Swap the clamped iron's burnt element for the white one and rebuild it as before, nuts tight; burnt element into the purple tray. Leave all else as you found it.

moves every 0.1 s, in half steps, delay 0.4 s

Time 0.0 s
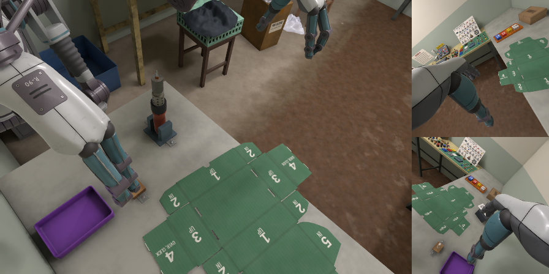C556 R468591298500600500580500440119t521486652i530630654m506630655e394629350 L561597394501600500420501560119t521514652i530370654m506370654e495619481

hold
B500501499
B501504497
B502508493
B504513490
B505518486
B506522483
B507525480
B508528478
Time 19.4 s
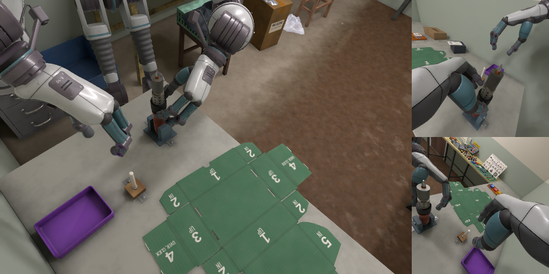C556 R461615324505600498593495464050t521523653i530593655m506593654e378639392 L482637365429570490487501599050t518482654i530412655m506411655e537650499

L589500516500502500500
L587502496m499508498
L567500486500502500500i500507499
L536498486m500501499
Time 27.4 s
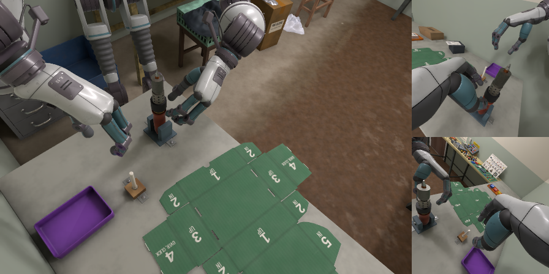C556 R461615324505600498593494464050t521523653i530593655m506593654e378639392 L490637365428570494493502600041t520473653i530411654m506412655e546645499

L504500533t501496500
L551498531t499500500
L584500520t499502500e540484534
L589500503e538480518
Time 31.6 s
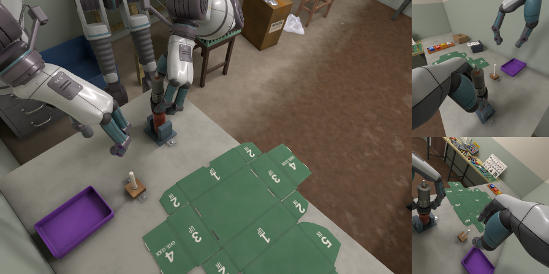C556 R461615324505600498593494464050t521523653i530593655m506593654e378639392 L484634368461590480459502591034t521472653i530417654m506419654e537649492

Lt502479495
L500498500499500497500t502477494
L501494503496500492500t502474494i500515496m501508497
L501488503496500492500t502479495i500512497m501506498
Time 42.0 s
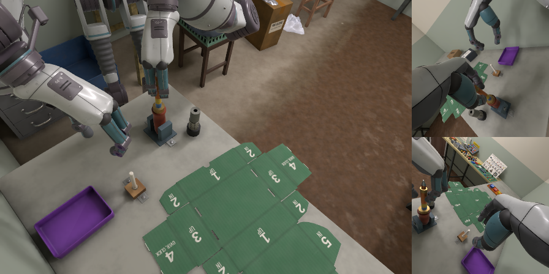C556 R461615324505600498593494464050t521523653i530593655m506593654e378639392 L482622369501600495489506599016t521462653i530426655m506425654e545634467

Lt500496498i500504498
Lt500492497i499507497m500502498
L500498500t501489496i499509497m501504498
L500486500i500507498
L500470500
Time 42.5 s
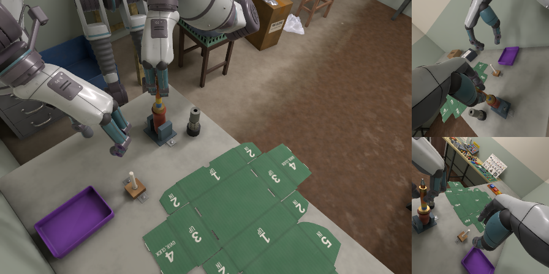C556 R461615324505600498593494464050t521523653i530593655m506593654e378639392 L482622369501600495489506599008t522458654i530429655m506429655e545634467

L500454500t500494498i500502499m500504498
L500444500t500495499
L501440498t500494498i499502499e505472459
R501500503 L504444499t501492498i499504499m500505498
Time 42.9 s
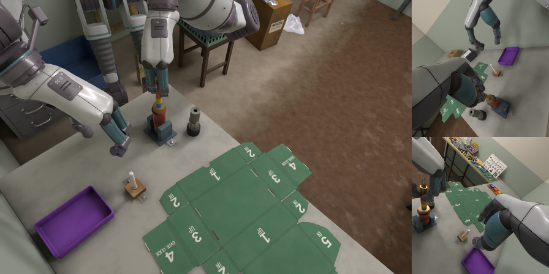C556 R461615324505600498593494464050t521523653i530593655m506593654e378639392 L482621369501600495489505599004t522456652i530433654m506429655e545634466

R506502513 L521458500t501490497
R514504528 L541472503
R527504548 L570488503i500505498
R537504568e493510517 L591500504m501506497
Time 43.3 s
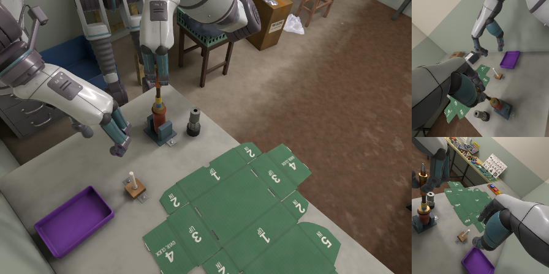C556 R461615324505600498593494464050t521523653i530593655m506593654e378639392 L482611369501600494489506599004t522456653i530433654m506429654e545630459

R547508584e482508515 L608512505
R550508594e494512519 L610514504
R551510598e516522530 L602514503
R549516595e526528538 L589510503
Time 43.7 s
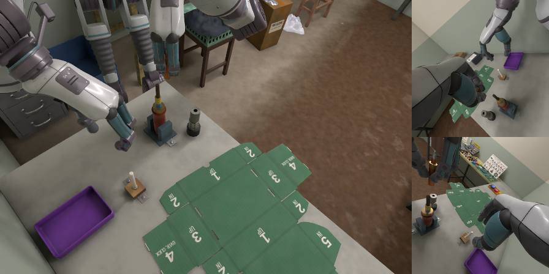C556 R463616329505600498593494464050t521523653i530593655m506593654e379641394 L490604369501600495489506599003t522455652i530433654m505429654e550626459

R542526585 L568508503
R534536572 L546506502
R522536551 L519502500
R511528531
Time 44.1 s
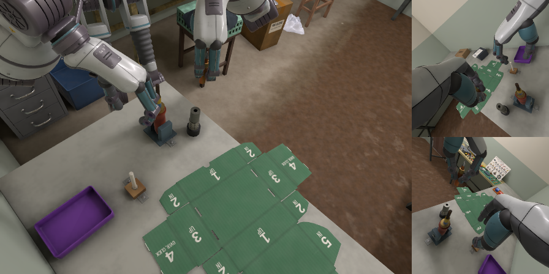C556 R474618350505600498593494464050t521523653i530593655m506593654e379645401 L514607370501600495489505599003t522455652i530434654m505429654e562625475

R504516514
L500500500
hold
hold
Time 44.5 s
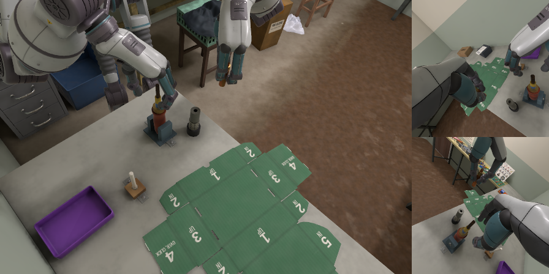C556 R481625363505600498593495464050t521523653i530593655m506593654e380649408 L522608370501600495489505599003t522455652i530434654m505429654e564624479

Lt499491497i500504499
R501504503t500503500i500496500m500497500
R503514509t500505500i500495500m500495500
R507528517i500495500
